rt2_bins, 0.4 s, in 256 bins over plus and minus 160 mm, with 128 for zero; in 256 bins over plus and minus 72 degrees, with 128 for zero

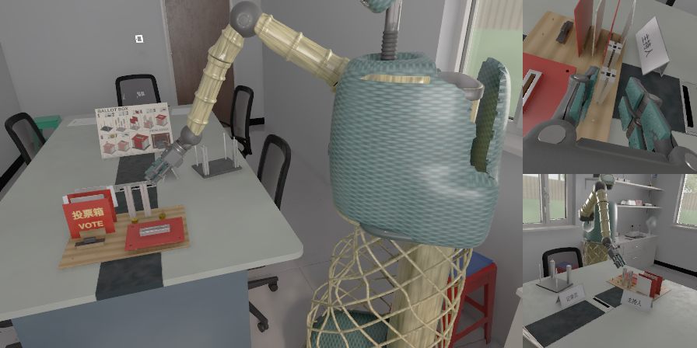R 902 -49 180, 65 38 -66, 50 -87 -1, 41. Base. Camera 114 1123 780, 25 -88 -41, -97 -26 -3

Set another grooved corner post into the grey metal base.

0 130 133 121 128 128 127 162 128 128 128
